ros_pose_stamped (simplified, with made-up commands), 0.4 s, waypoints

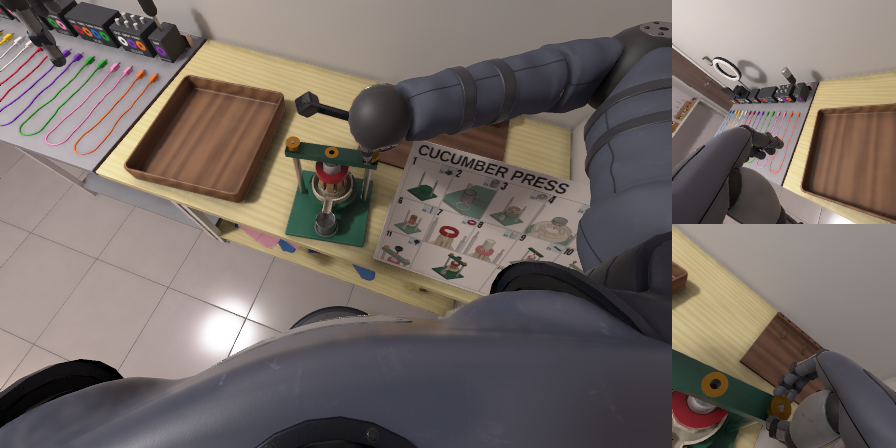R 436 -153 211, 1 0 -100, 86 -51 0, 21, tips 16 29 124, 23 64 125, 6 65 124, -10 43 56, -22 42 51. L 551 269 431, 1 0 -100, -97 -26 -1, 96, tips 15 12 123, 21 -106 124, 4 -106 125, -13 -107 122, -28 -104 102. Base. Head -12 66. Camera 108 -13 654, 40 -8 -91, -21 -98 0
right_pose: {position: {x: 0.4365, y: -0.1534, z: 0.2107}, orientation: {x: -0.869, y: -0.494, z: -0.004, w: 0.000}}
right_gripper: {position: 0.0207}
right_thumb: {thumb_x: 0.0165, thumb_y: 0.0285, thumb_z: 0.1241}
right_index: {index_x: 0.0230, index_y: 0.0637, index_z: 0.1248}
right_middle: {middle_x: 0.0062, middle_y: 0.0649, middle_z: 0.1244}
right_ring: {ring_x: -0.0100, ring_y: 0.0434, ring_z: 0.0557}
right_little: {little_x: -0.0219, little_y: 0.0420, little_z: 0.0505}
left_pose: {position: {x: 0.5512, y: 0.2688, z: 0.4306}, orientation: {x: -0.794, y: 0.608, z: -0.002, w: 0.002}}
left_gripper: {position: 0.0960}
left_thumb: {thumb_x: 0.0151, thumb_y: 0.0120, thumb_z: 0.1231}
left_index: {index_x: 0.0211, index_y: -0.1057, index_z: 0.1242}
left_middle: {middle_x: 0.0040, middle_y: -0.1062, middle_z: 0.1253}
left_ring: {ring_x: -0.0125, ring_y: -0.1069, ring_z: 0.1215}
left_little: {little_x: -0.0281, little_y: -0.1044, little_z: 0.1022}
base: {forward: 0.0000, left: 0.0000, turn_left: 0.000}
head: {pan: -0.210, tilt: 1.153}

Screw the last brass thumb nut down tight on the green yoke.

right_pose: {position: {x: 0.4367, y: -0.1539, z: 0.2102}, orientation: {x: -0.853, y: -0.523, z: 0.001, w: -0.002}}
right_gripper: {position: 0.0256}
right_thumb: {thumb_x: 0.0163, thumb_y: 0.0255, thumb_z: 0.1244}
right_index: {index_x: 0.0225, index_y: 0.0669, index_z: 0.1251}
right_middle: {middle_x: 0.0064, middle_y: 0.0682, middle_z: 0.1249}
right_ring: {ring_x: -0.0102, ring_y: 0.0436, ring_z: 0.0556}
right_little: {little_x: -0.0212, little_y: 0.0412, little_z: 0.0512}
left_pose: {position: {x: 0.5512, y: 0.2689, z: 0.4301}, orientation: {x: -0.794, y: 0.608, z: -0.002, w: 0.001}}
base: {forward: -0.0001, left: 0.0000, turn_left: 0.001}
